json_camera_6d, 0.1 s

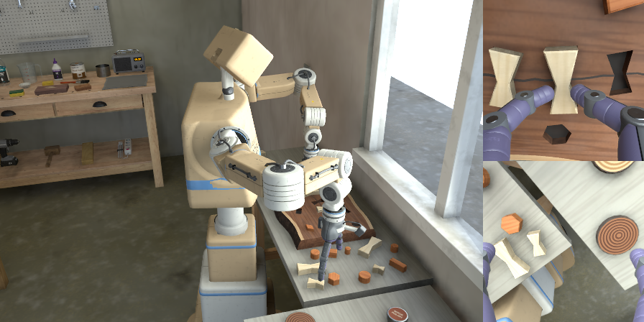R 252 281 1267, 4 89 45, -50 41 -76, 126, tips 0 -74 146, 0 74 147. L 279 106 1823, 3 89 45, 30 42 -85, 15, tips 0 15 145, 0 -17 146. Base. Camera 996, -4 -89 -45
{"right": {"position": [0.252, 0.281, 1.267], "rotation": [0.864, 0.197, -0.463, -0.502, 0.405, -0.764], "gripper": 0.126, "thumb": [0.000, -0.074, 0.146], "index": [0.000, 0.074, 0.147]}, "left": {"position": [0.279, 0.106, 1.823], "rotation": [0.952, -0.167, 0.257, 0.304, 0.422, -0.854], "gripper": 0.015, "thumb": [0.000, 0.015, 0.145], "index": [0.000, -0.017, 0.146]}, "base": [0.000, 0.000, 0.000]}

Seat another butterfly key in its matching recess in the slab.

{"right": {"position": [0.252, 0.281, 1.267], "rotation": [0.864, 0.197, -0.464, -0.502, 0.406, -0.764], "gripper": 0.126, "thumb": [0.000, -0.074, 0.146], "index": [0.000, 0.074, 0.147]}, "left": {"position": [0.279, 0.106, 1.823], "rotation": [0.952, -0.166, 0.257, 0.304, 0.422, -0.854], "gripper": 0.019, "thumb": [0.000, 0.018, 0.146], "index": [0.000, -0.016, 0.146]}, "base": [0.000, 0.000, 0.000]}
